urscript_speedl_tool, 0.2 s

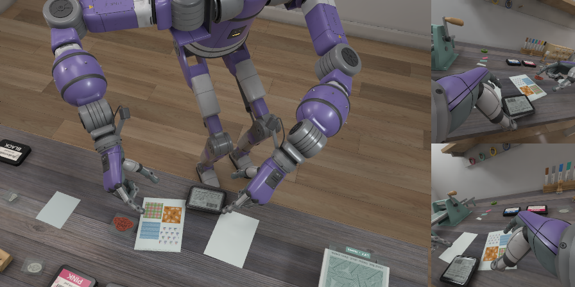R -162 812 488, 71 67 -21, -28 0 -96, 49, tips 15 3 125, 15 90 125, 6 44 74, -10 40 66. L 39 821 497, -69 71 17, 24 0 97, 59, tips 15 4 124, 15 -97 125, 6 -43 74, -10 -40 66. Camera 878, 0 78 62, 100 0 0

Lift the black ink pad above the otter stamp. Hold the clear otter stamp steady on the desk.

speedl(in_tool([-0.110, 0.098, -0.141, -0.07, 0.12, 0.06]), a=5) # right
rq_move(137) # right
set_thumb([0.000, 0.007, 0.000]) # right
set_index([0.000, -0.008, 0.000]) # right
set_middle([0.000, 0.000, -0.006]) # right
set_ring([0.000, 0.000, -0.006]) # right
speedl(in_tool([0.051, -0.025, 0.108, 0.01, 0.00, -0.01]), a=5) # left
rq_move(99) # left
set_thumb([0.000, 0.000, 0.000]) # left
set_index([0.000, 0.000, 0.000]) # left
set_middle([0.000, 0.000, 0.000]) # left
set_ring([0.000, 0.000, 0.000]) # left
